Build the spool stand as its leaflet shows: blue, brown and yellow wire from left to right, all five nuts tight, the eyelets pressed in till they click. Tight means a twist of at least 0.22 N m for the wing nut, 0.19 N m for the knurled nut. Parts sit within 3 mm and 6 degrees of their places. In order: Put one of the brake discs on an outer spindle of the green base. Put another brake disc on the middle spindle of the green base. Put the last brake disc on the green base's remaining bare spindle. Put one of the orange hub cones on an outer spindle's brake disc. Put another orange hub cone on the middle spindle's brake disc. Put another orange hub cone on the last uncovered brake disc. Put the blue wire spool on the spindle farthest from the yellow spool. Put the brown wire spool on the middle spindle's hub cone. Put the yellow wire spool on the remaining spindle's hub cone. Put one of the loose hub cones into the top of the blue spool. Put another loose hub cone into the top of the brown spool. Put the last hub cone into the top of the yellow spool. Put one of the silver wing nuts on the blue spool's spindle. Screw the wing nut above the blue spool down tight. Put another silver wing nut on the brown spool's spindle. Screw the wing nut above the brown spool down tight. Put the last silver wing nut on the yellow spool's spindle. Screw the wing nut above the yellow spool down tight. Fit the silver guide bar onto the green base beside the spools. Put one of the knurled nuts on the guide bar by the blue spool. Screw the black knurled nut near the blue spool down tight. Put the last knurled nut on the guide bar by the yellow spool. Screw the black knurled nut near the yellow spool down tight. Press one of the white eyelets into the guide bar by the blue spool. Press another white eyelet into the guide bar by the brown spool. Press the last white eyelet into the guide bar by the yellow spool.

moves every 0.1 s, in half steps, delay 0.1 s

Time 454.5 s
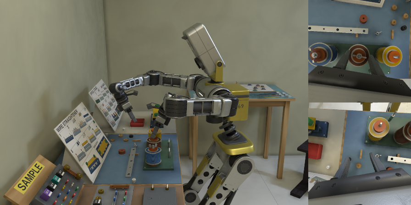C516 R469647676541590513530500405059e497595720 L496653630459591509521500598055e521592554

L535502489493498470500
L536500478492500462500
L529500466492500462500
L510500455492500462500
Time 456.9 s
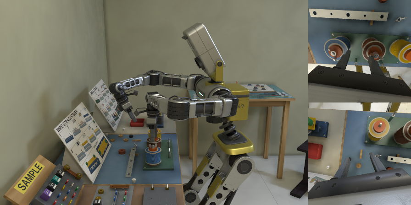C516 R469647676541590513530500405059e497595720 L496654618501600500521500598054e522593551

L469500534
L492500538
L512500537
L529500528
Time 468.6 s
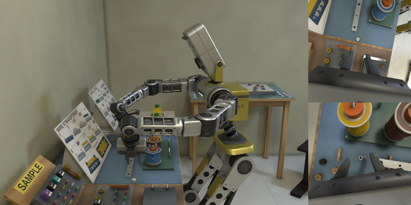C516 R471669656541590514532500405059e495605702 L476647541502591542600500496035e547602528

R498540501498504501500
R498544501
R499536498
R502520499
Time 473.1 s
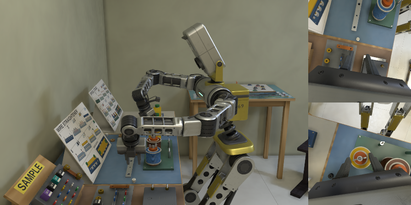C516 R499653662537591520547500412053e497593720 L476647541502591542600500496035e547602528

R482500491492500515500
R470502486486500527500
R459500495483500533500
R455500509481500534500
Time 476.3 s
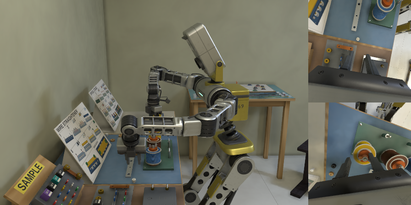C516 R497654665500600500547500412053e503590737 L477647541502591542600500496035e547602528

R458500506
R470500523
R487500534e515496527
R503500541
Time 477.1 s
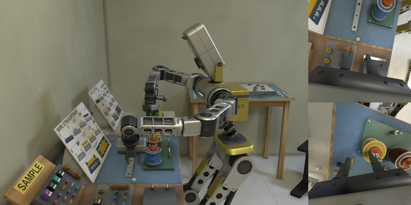C516 R495654673500600500547500412053e507591743 L476647541502591542600500496035e547602528

R530500477
R515500464
R495500460
R476500462
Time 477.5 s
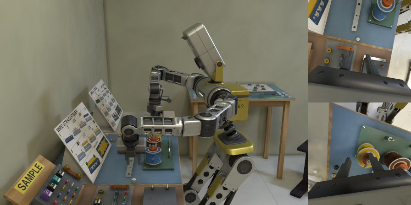C516 R500654668500600500547500412053e505591740 L476647541502591542600500496035e547602528

R463500474
R453500487
R458500506e501496502
R470500523
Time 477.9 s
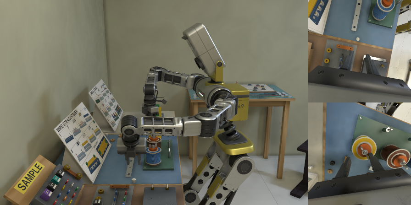C516 R492654664501600500547500412054e502591735 L476647541502591542600500496035e547602528

R487500534
R503502541
R525502539
R540500529
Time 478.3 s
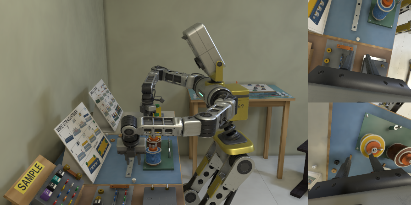C516 R490654671500600499547499412054e505591740 L476647541502591542600500496035e547602528

R546500511
R543500495
R529500476
R515500464
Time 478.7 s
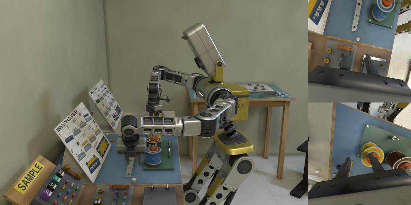C516 R499654672500600500547500412053e507591744 L476647541502591542600500496035e547602528

R495500460
R481500461500500500486
R484500472
R493500482498500501481
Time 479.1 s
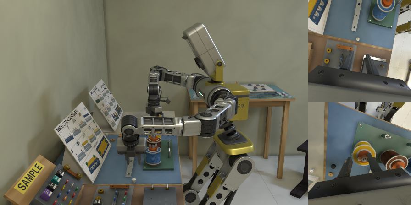C516 R498654664500600501547500412039e503591736 L477647541502591542600500496035e547602528

R503500487
R504500492
hold
hold
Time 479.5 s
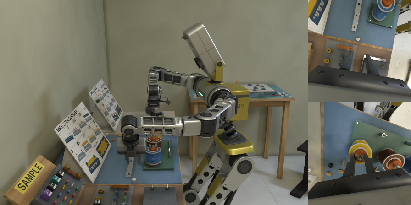C516 R498654662500600500547500412026e502591734 L476647541502591542600500496035e547602528

hold
R500502500500542500500e502488499
R500500500502586499500
R500498500500602500500
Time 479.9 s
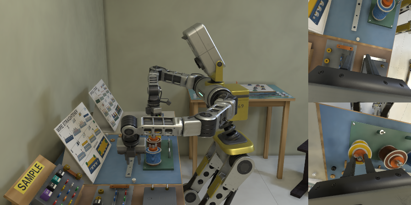C516 R498655662500600500528500404026e502590733 L476647541502591542600500496035e547602528

R500500500500602500500
R500500500500604500497
R500500500500604500509e502488499
R498500501500602500500
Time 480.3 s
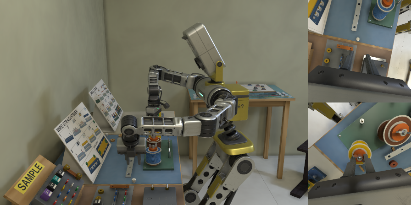C516 R498654661500600500462500408025e502589733 L476647541502591542600500496035e547602528

R498500501500602500500
R498500501500604500500
R500500500500600500500e502488496
R500500500500584500500
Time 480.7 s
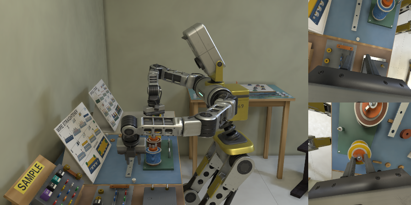C516 R498654661500600500405500469026e502587732 L476647541502591542600500496035e547602528

R500500500500566500500
R500500500500558500500
R500500500500556500500
R500500500500556500500
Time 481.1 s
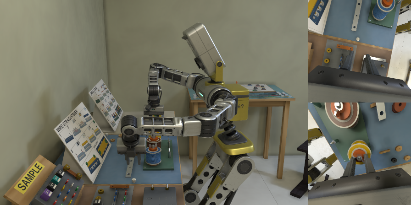C516 R498654661500600500402500518026e502585732 L476647541502591542600500496035e547602528

R500500500500556500500
R500500500500556500500e502488496
R500500500500556500500
R500500500500558500500
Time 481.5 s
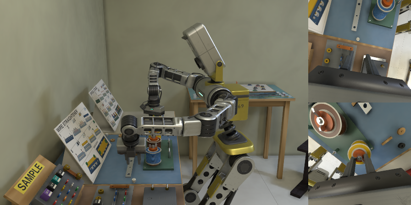C516 R498654661500600500417500556026e503584732 L476647541502591542600500496035e547602528

R500498500500556500500
R500498500500542500500
R500500500500498500500
hold
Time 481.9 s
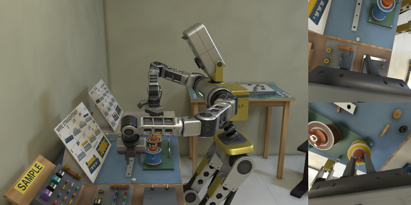C516 R498654661500600500438500579027e503583732 L476647541502591542600500496035e547602528

hold
hold
hold
R500500500500500500513
hold
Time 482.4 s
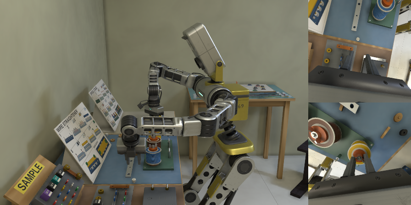C516 R498654662500600500433500574028e503583732 L476647541502591542600500496035e547602528

hold
hold
R496476495498496501500
R491452486495490504500
R477448460494480508500
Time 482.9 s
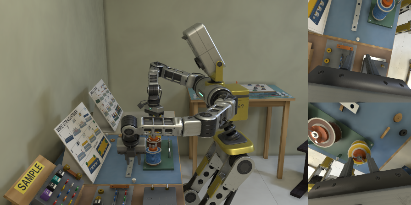C516 R498653661500600499432500574038e503583732 L476647541502591542600500496035e547602528

R459458432491472511503
R449476415488468510500
R446492407485468510500
R443504404485466510500e480516436
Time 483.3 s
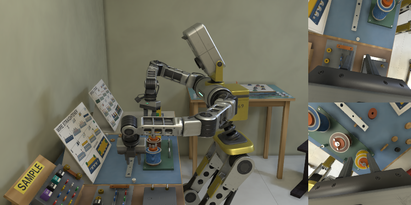C516 R490644648494600492420500560041e501581724 L476647541502591542600500496035e547602528

R443514404485466510504e482522434
R446524407484466508500e483534439
R447532409482466507500
R451546413482466507500
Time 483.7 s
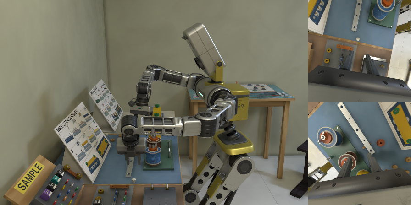C516 R480645630492598481409500541045e497586710 L476647541502591542600500496035e547602528

R456558419481466505500
R464570431481468505500
R471580446483470504500
R483574467486476502500
